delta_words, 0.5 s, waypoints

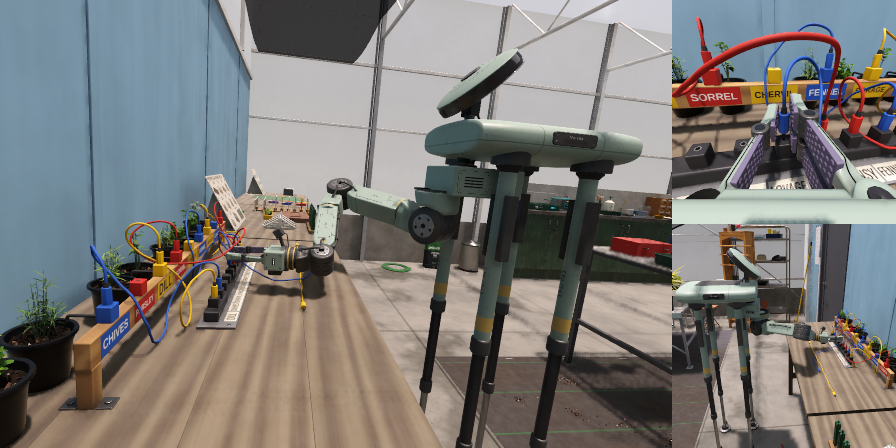R -264 262 930, -100 4 5, 5 -2 100, 12. Base. Camera 1174, 1 16 99, 100 -8 0

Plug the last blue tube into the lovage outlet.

R right 1 down 24 away 1 tipaway 0 close 12 B500500500
